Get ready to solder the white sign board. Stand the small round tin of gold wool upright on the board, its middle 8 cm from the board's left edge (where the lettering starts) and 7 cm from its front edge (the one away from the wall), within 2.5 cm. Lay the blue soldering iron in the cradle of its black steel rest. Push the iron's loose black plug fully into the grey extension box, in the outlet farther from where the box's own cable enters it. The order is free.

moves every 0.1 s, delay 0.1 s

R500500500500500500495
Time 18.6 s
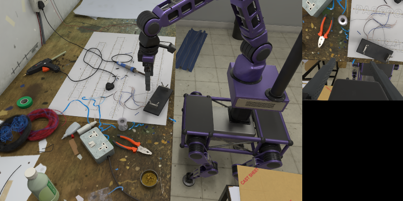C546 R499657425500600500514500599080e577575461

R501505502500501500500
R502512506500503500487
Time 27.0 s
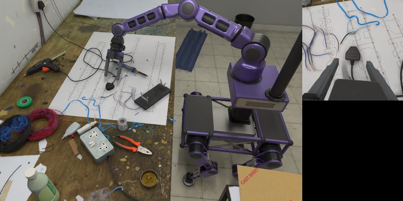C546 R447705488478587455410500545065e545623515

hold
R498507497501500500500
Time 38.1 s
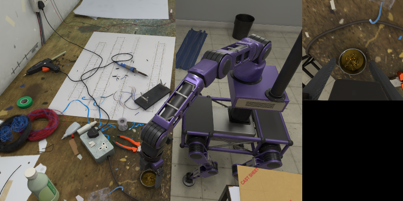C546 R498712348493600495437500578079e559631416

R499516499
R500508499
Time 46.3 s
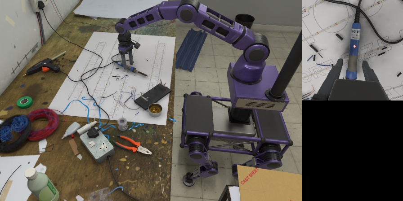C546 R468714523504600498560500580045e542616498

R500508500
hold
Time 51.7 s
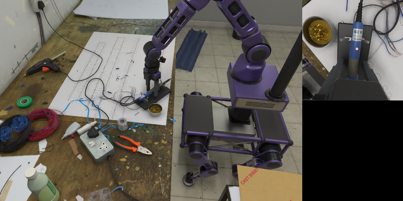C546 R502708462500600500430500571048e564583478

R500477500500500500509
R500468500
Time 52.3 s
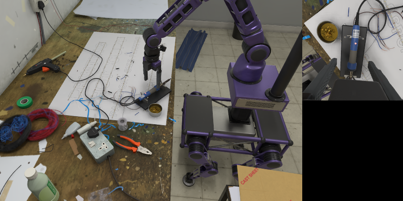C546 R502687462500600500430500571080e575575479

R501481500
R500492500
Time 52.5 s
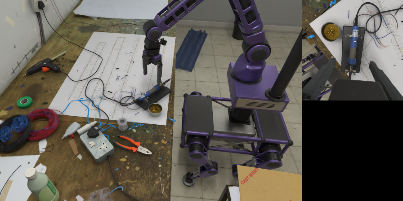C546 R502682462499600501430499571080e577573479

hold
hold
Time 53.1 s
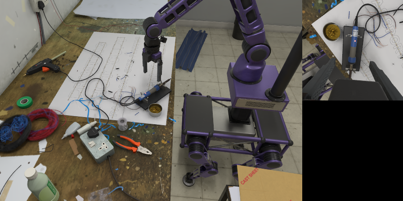C546 R502680462500600501430499571080e577573479

hold
hold
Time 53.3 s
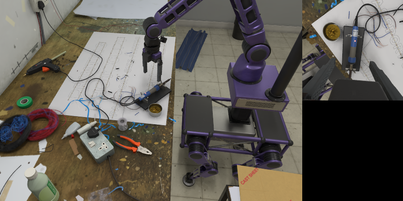C546 R502680462500600501430499571080e577573479

hold
hold
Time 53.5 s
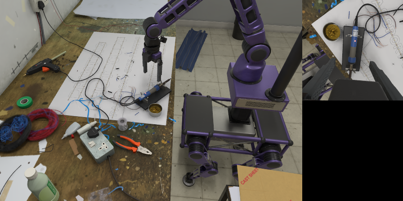C546 R502680462500600501430499571080e577573479

hold
hold
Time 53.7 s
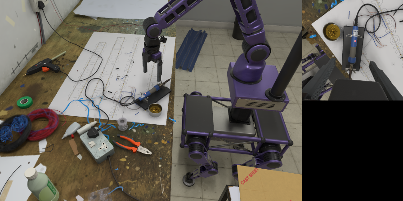C546 R502680462500600501430499571080e577573479

hold
hold
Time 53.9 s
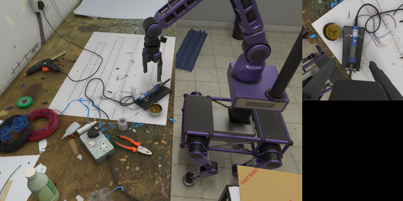C546 R502680462500600501430499571080e577573479

hold
hold
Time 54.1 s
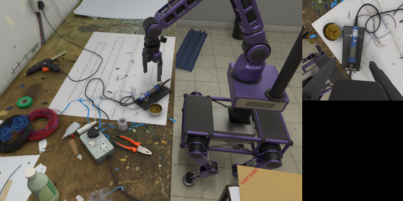C546 R502680462500600501430499571080e577573479

done
